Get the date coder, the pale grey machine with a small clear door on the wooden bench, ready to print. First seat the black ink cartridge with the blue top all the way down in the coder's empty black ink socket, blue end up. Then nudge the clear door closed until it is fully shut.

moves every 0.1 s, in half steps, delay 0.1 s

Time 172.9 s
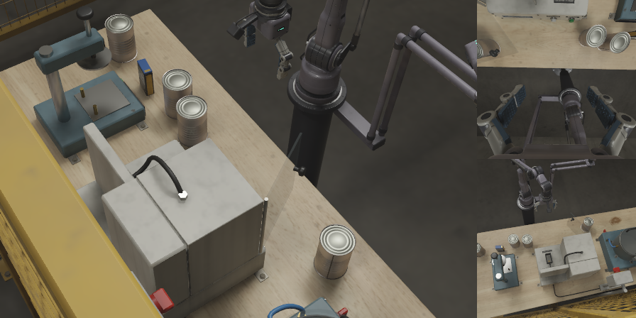C552 R528752511500600500443500582106

hold
R494504505500496500500
R485510512500492500494
R469522526500484500500
R450536540500474500494
R433546551500464500500
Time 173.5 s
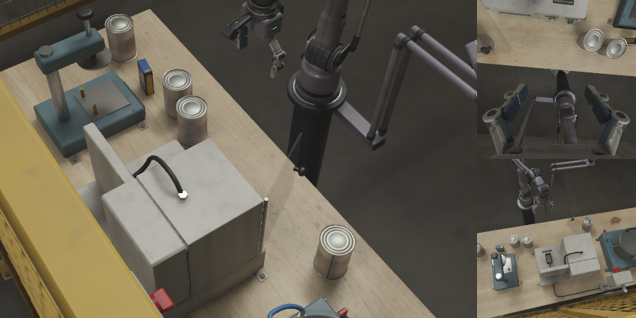C552 R523756515500600500435500576098

R420554563500458500494
R415558568502456502500
R413560570502454502494
R413560568502452502500
R413560568502454502493
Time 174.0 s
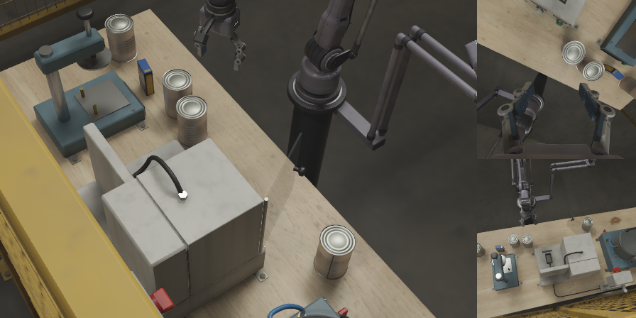C552 R501771532501600500410501544083

R413560568500454502500
R413560568500454502494
R413560568502454502500
R413560568502452502494
R411560568502452502500
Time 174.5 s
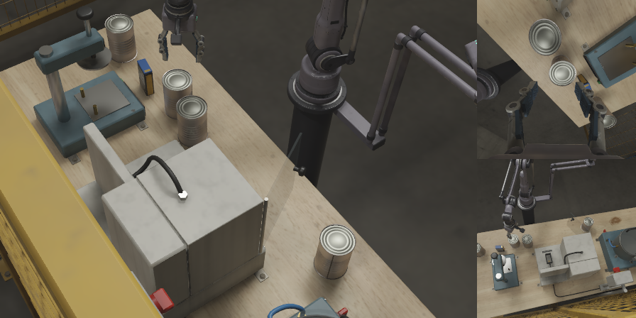C552 R478788551501600500400501502067

R413560568502454502496
R420556563500458502500
R429550554500462502500
R446538540502472502500
R465524526502482502500
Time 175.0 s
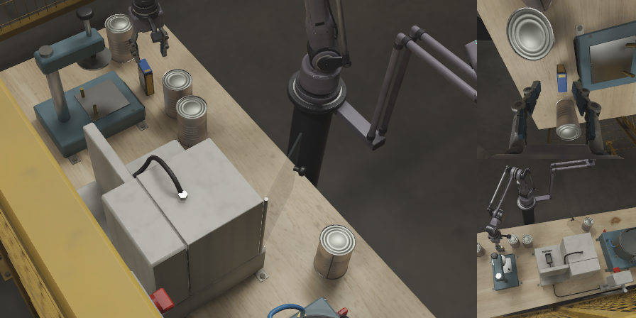C552 R456803567500600500407500463060

R481514514500490500500
R492506505500496500500
R498502500
hold
hold
R502502500
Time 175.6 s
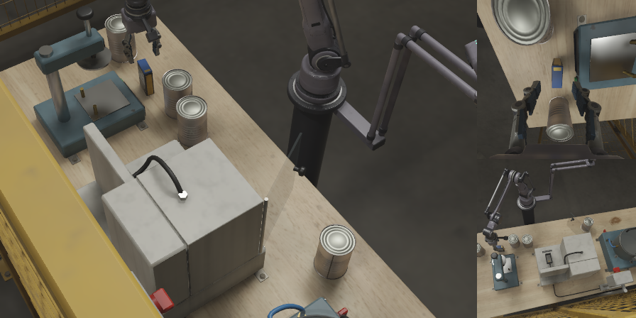C552 R453805570500600500410500457060

R502516496
R499534494
R499554494500498500500
R499566494
R500556496
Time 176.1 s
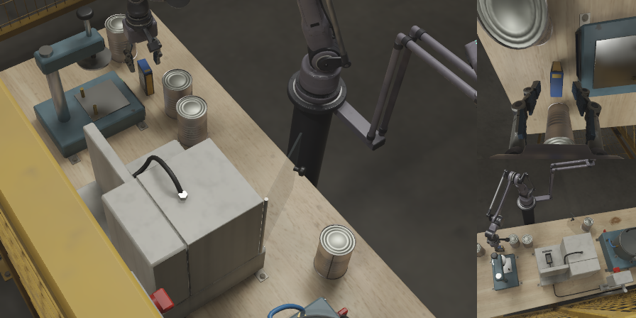C552 R453815569500600500410500456060

R500536498
R500518500
hold
hold
R500500500500500500460
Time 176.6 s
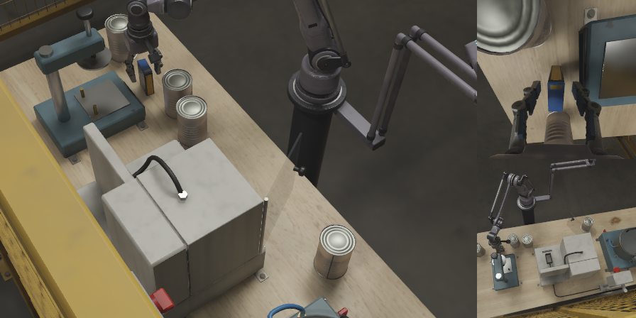C552 R453822569500600500410500456060

R500500500500500500460
R500500500500500500460
R500500500500500500467
hold
hold
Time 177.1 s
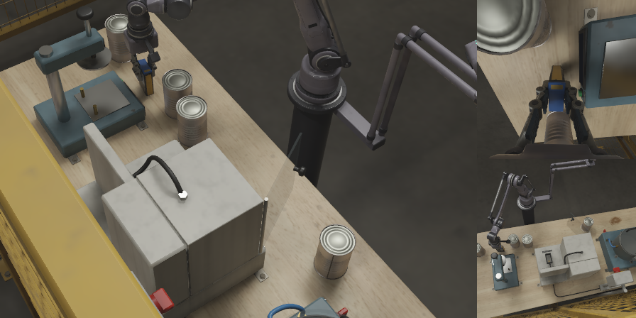C552 R453822569500600500410500456023

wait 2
R500488498500502500500
R502472496500504502500
R504446483500512504500
R507424469498524504500
R509408451499536506500
R513404436499546508500
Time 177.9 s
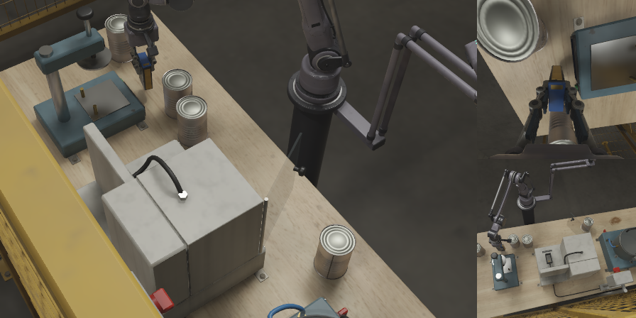C552 R454811565498600500406498466023

R519412419499550506500
R522424407499550506500
R525442395498550504500
R526460387498550500500
R523476381498548496500
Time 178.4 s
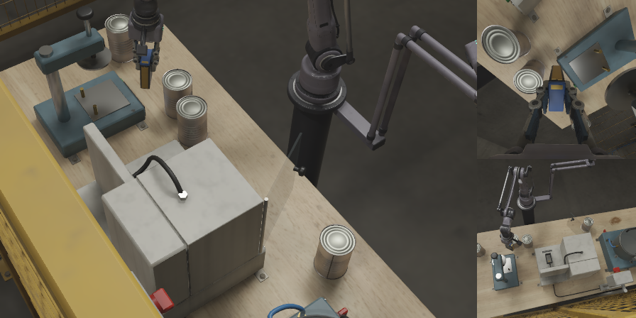C552 R459789542492600502401492511023

R521488375498548496500
R519494373496548496500
R519496373496546496500
R519500375496546496500
R517504375496546496500
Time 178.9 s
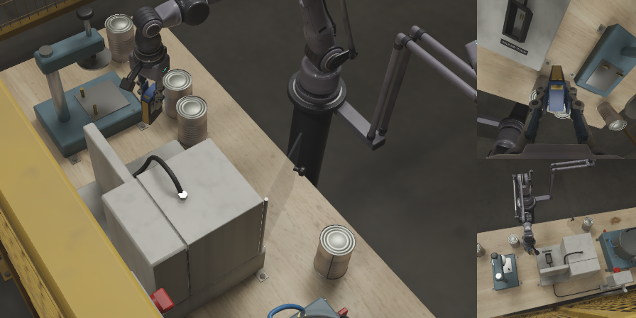C552 R464785508497600503415496553023

R516508384494544497500
R517512396496538498500
R512512424496528498500
R507508455498518498500
R502504480498508500500
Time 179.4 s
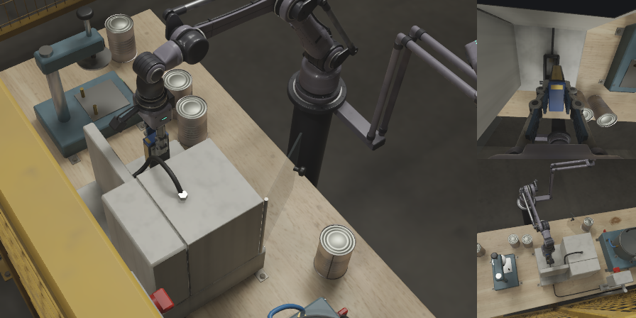C552 R469787479500600501440499580023

R499504494
hold
hold
hold
R500504500
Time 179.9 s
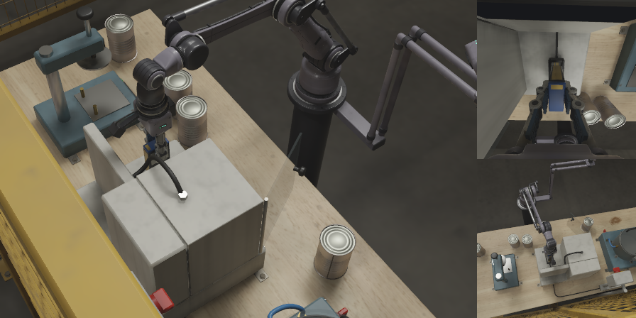C552 R469788477499600500443500582023

R500512500500500498500
R500526498
R498536498
R500540500
R500538500
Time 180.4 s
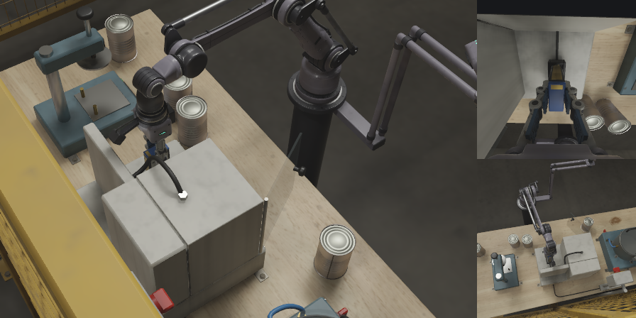C552 R469794476500600500443500582023

R500530500
R500522500
R500514500
R500508500
R500508500
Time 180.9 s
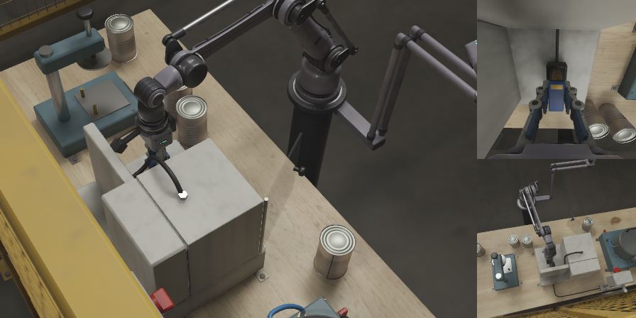C552 R469800476500600500443500582023

hold
hold
R500500500
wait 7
R500500500500500500525
hold
hold
hold
R500498500
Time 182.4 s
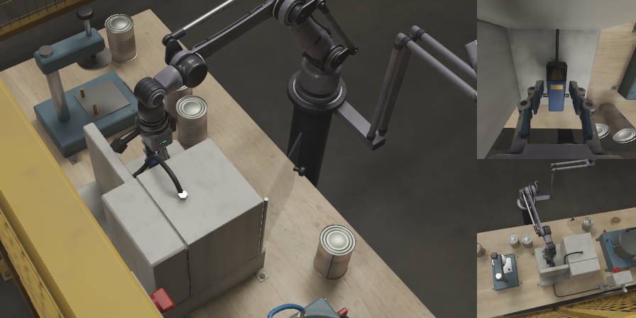C552 R469800476500600500443500582048

R500488500
R502472500
R508448503
R523432510498502502495
R552436519496506504500
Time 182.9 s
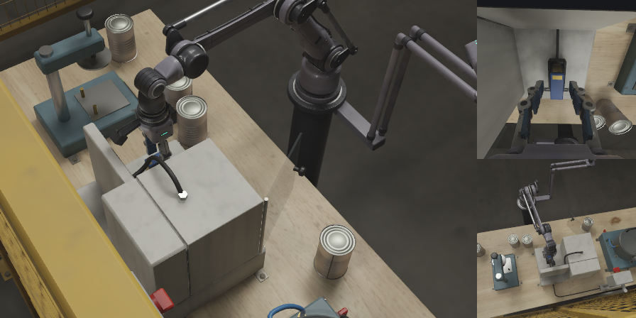C552 R470792477500600500443500582048

R583448525497508506490
R606464529495508507500
R618476528495510507494
R623482523495512507500
R627484519495512507495
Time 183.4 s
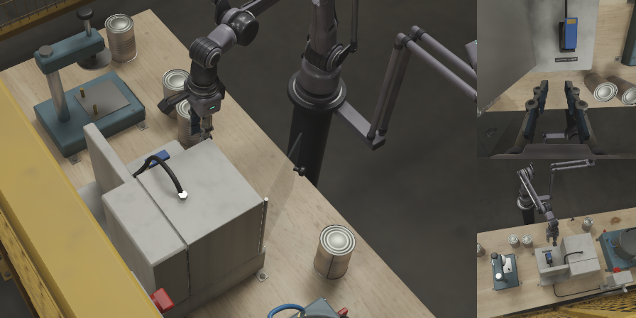C552 R496781484494600496450500587032

R626486513495510507500
R626488511497510506495
R627488506497512506500
R627488498495514509494
R623490485495514509500
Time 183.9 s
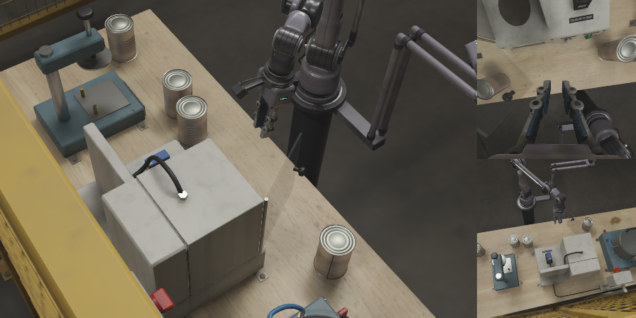C552 R531777487485599493460501592018

R617490467497516506494
R598490441497520508500
R571492416497522510500
R531498400497524512500
R497500402497522512491
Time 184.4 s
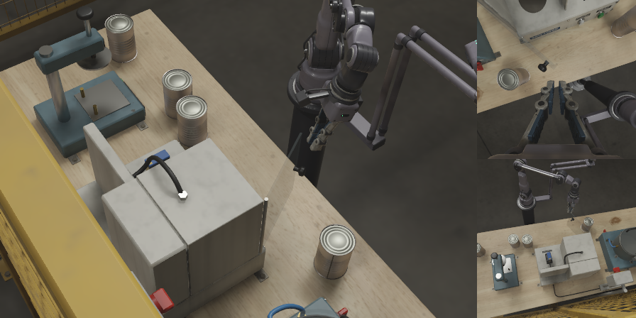C552 R557775472473596493477500597009

R482502426499516508500
R479502454499510506500
R484502480
hold
hold
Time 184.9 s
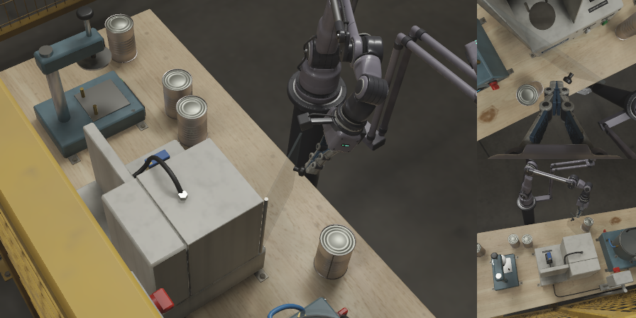C552 R553775458466594496488500599000

hold
R491500507500496500500
R479500514500492500500
R462500524500486500500
R447498532500482500500
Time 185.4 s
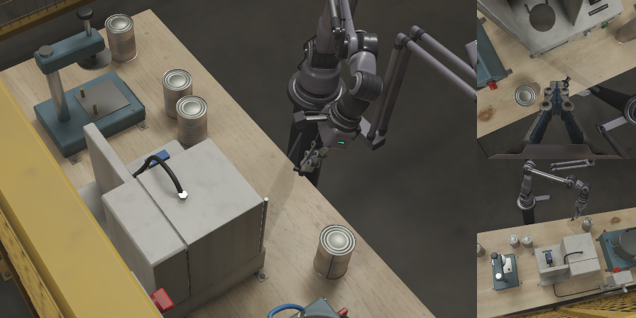C552 R550775460466594494484500599000

R439498529500480500500
R434500525500478500500
R429500518500478500500
R431500511500480502500
R434498505500480502500
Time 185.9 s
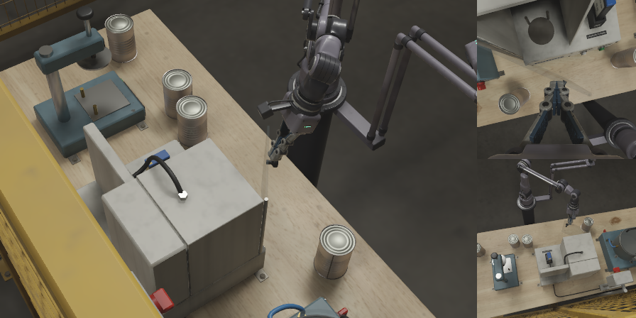C552 R532775466469594487464501593000

R438500499500482500500
R445500494500484500500
R453500491500486502500
R461500490500488502500
R469500491500490500500
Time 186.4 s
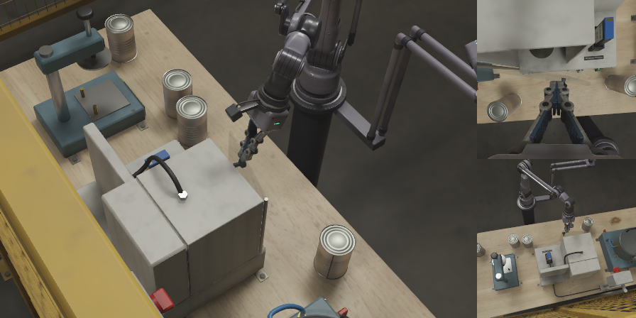C552 R517775465470594483450500587000

R475500491500492500500
R477500490500494500500
R481500492500494500500
R485500494500496502500
R489500495500496502500
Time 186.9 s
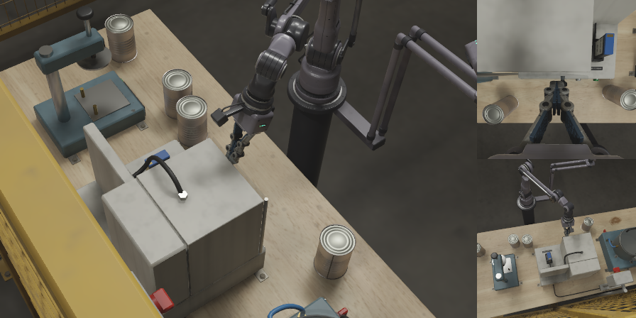C552 R510775463472594481444500583000

R494500497
hold
R500500498
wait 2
R511496505500500500506
R522490514500500500533
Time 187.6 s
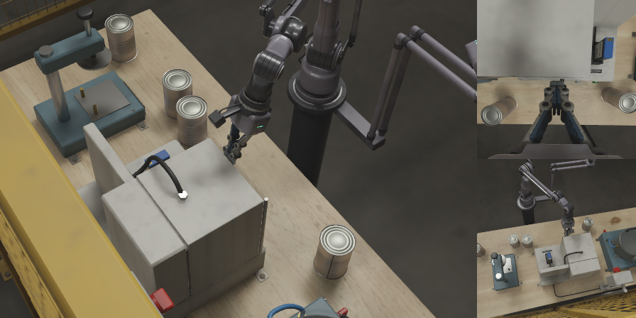C552 R509775462472594481443500582000

R533482523
R539476528500500500540
R541472530500500500533
R541470530500500500540
R541470530500500500533
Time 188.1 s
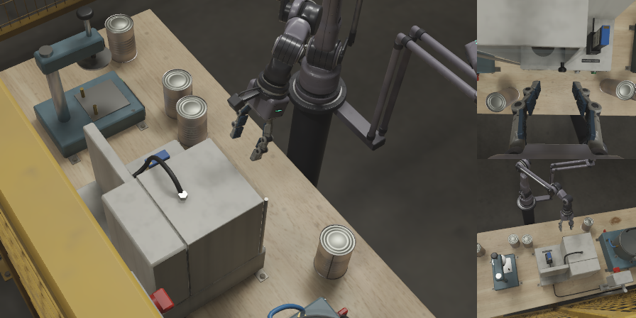C552 R519769469471594481443500582071

R539470528500500498523
R530476521
R522484514
R511492509
hold
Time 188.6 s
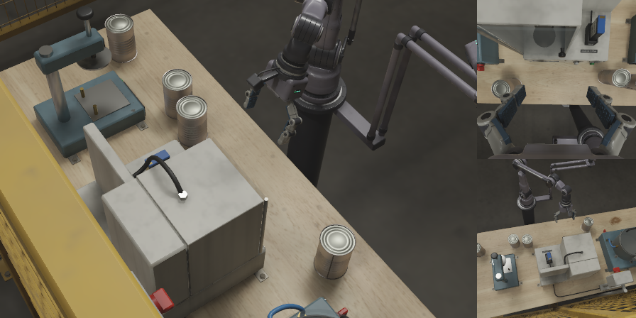C552 R528763475472594480443500582106

hold
hold
hold
hold
hold
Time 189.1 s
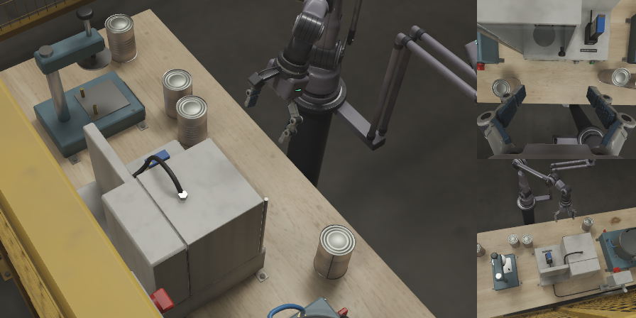C552 R528763475472594480443500582106

hold
hold
hold
hold
hold
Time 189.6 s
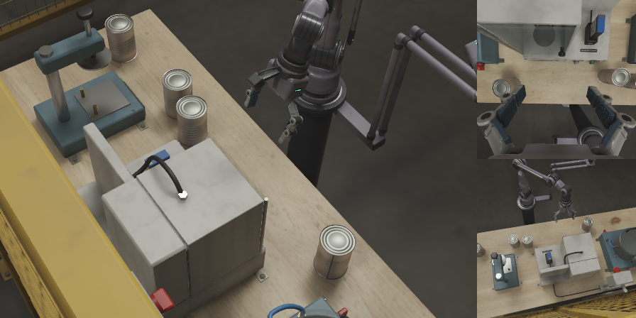C552 R528763475472594480443500582106

done
